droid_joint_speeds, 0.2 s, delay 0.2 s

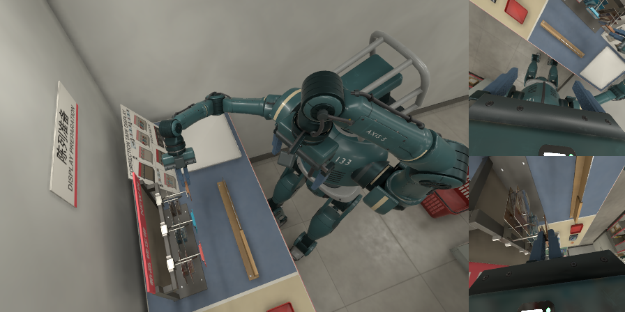R joints 62 59 -40 93 98 -88 141, 513 -280 288, 23 53 -82, -93 36 -3, 8. L joints 158 2 -119 54 158 -115 49, 351 28 623, 0 0 -100, 0 -100 0, 110. Torso joints 445. Base. Camera 639 166 1106, -34 -43 -84, -77 64 -1

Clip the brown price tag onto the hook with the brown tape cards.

[-0.03, 0.04, -0.13, -0.01, 0.02, 0.14, -0.07, 0.94, 0.00, 0.01, 0.00, 0.04, 0.00, 0.02, 0.01, 0.00, 0.006, 0.000, 0.000, 0.00]
